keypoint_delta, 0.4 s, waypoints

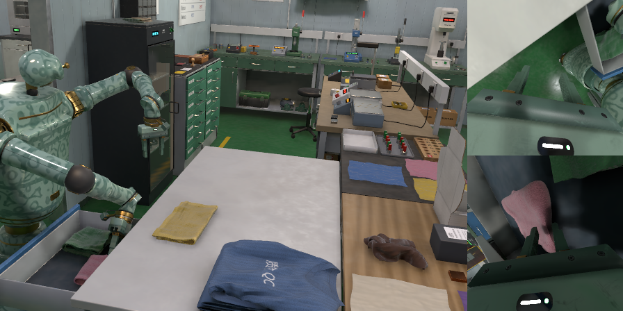R -384 902 1416, -14 75 -65, 14 67 73, 28. L -298 639 1769, 1 100 0, -84 1 -54, 60. Base. Camera 1599, 2 34 94, 100 -5 0

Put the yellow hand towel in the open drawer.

R499467516500501500502505508 L500500500 B500500500
